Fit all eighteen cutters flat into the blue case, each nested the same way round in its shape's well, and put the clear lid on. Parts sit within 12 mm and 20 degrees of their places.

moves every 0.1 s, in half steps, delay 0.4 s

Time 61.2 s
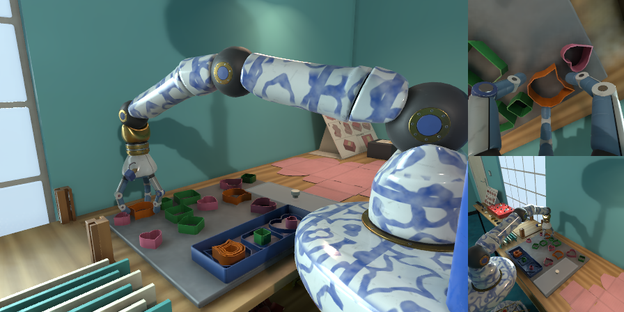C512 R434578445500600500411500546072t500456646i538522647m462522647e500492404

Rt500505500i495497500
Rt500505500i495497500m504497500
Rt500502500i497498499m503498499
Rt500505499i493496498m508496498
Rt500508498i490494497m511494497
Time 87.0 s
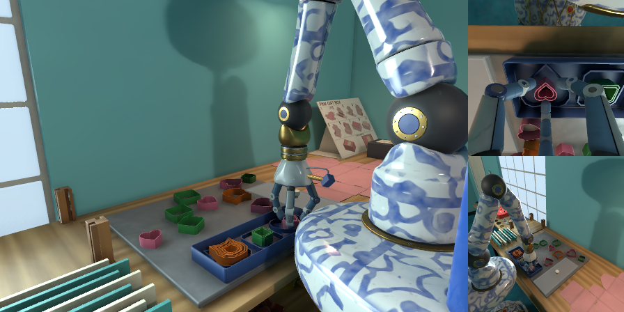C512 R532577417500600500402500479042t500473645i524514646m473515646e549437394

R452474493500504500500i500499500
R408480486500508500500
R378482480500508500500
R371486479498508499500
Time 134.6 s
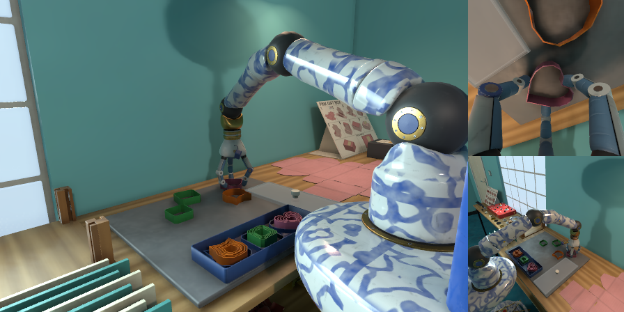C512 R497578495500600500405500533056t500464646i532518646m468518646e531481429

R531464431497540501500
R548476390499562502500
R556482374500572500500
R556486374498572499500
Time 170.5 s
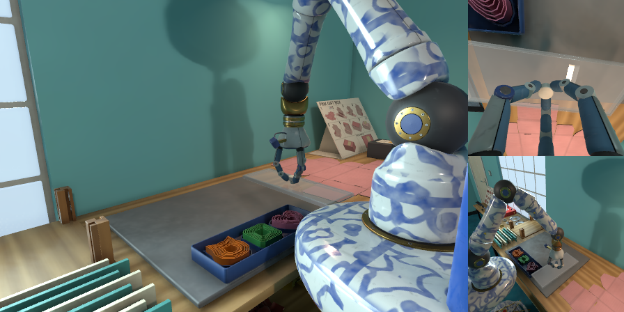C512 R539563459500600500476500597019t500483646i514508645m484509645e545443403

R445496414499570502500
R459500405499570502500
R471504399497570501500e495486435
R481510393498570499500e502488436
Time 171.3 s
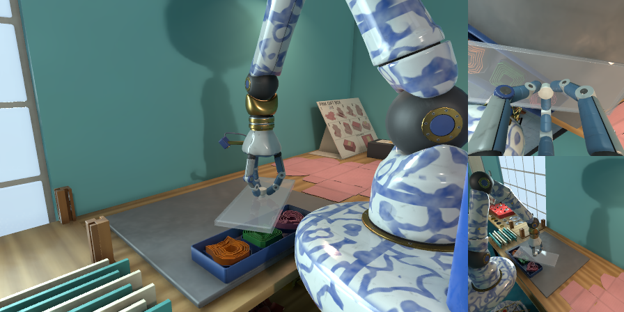C512 R514561425499600501566500575019t500483645i514508645m484509645e537436376

R497520476498516499500
R497514492
hold
hold
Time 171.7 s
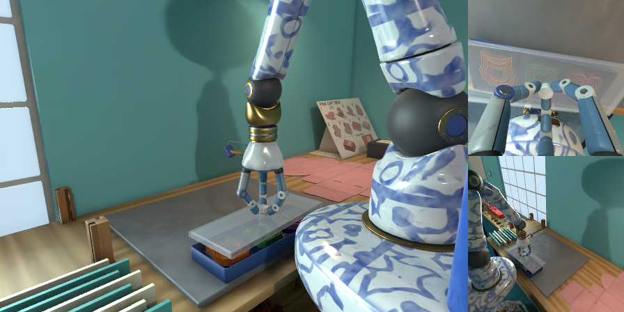C512 R513564403499600501593500538018t500483645i514508645m484509645e539434365

hold
R501500503501500498500
R500502504
hold
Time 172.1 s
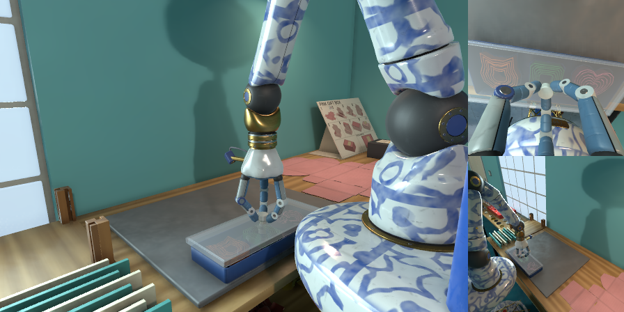C512 R512566402500600500594500534018t500483645i514508645m484509645e537435365

hold
R500502500
R500508500
R500512500
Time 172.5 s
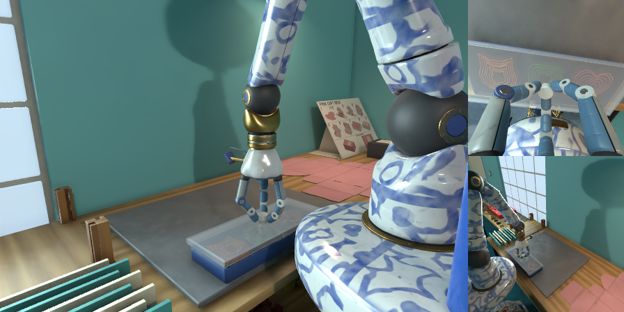C512 R512567402501600500594499534018t500483645i514508645m484509645e536435365

R500512500
R502510501
R500510500
hold
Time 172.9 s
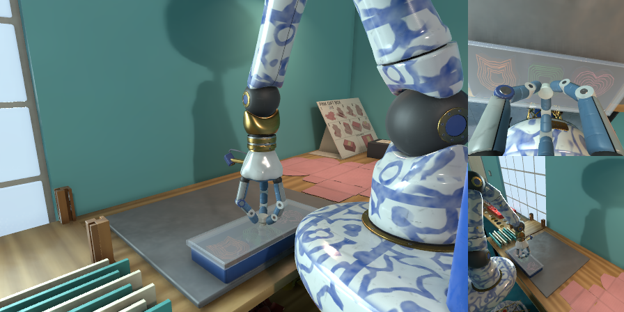C512 R512568402501600500594499534018t500483645i514508645m484509645e535436365

hold
Ri473485481m528484481
hold
R500502500t500516492i479488487m522488487
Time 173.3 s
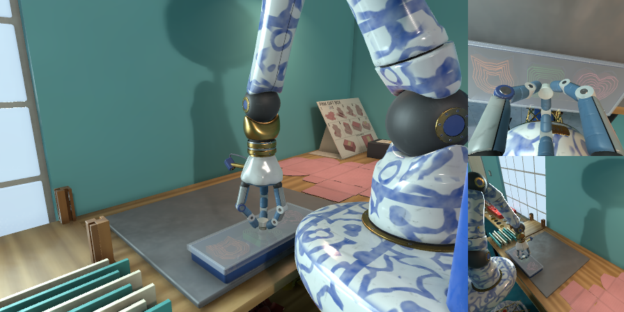C512 R513570402501600500594499534018t500483645i514508645m484509645e533437366

Rt500506498i492496497m508495497
Rt500499500i501500500m499500500
Rt500499500i501501500m499501500
Rt500498500i501501500m499501500
Rt500498500i501501500m499501500
Rt500494500i506503500m496503500
Rt500492500i509505500m493504500
Ri507504501m495503501
Rt500496501
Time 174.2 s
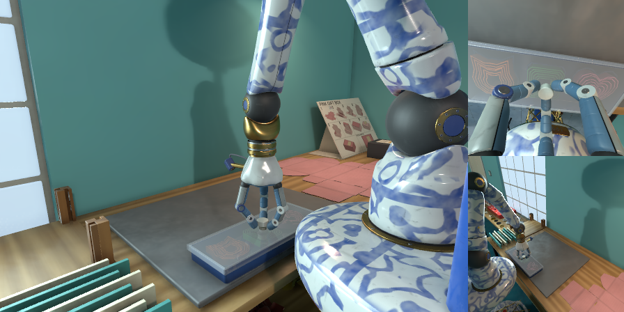C512 R513571402501600500594499534024t500480646i516510646m482511646e533437366

R500496500
R500478500
R500456500
R500432500
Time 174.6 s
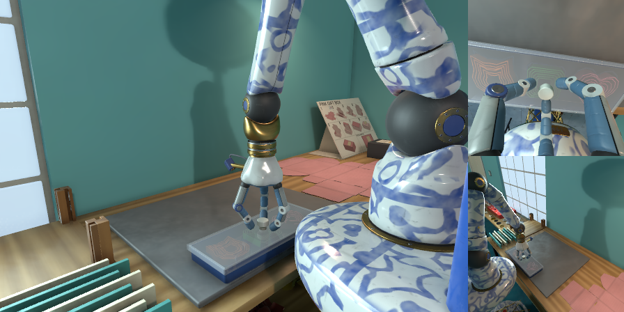C512 R513571402501600500594499534038t500473646i523513646m476514646e532437366

R500416500
R502412501
R502416501
R501434503
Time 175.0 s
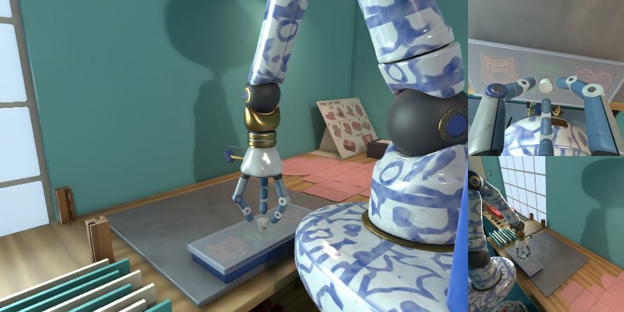C512 R512564402500600500594500534041t500472647i524514647m476515647e537435364

R501456503
R500478500
R500492500501500498500
hold
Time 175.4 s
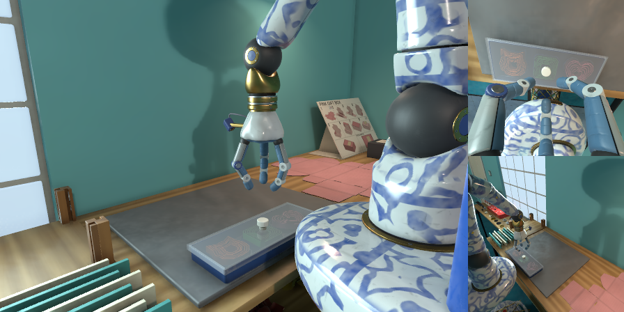C512 R512546402499600500594500534041t500472647i524514647m476515647e559429365

R500500500
hold
hold
hold
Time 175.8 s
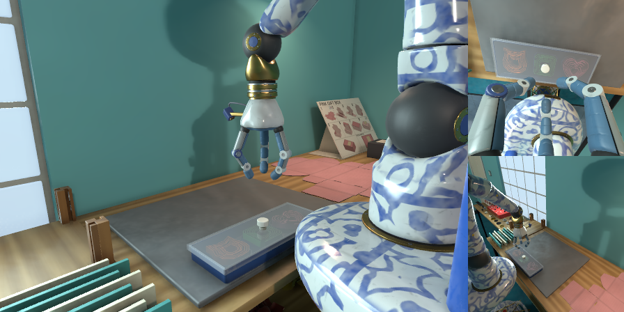C512 R513542402500600501594499534041t500472647i524514647m476515647e567428368

hold
hold
hold
hold
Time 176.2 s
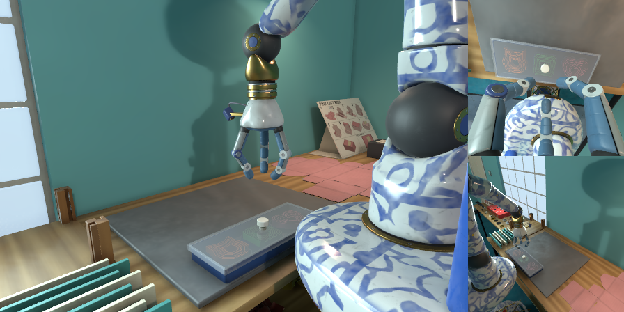C512 R513542402500600501594499534041t500472647i524514647m476515647e567428368

hold
hold
hold
hold
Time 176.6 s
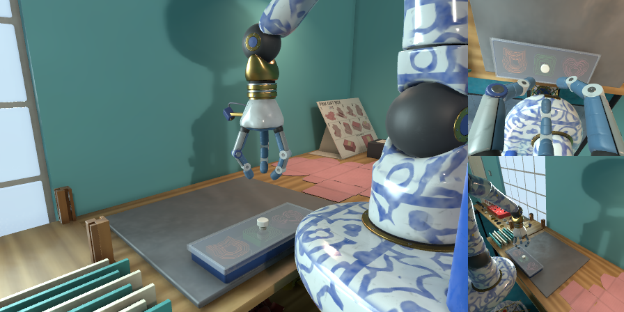C512 R513542402500600501594499534041t500472647i524514647m476515647e567428368

done
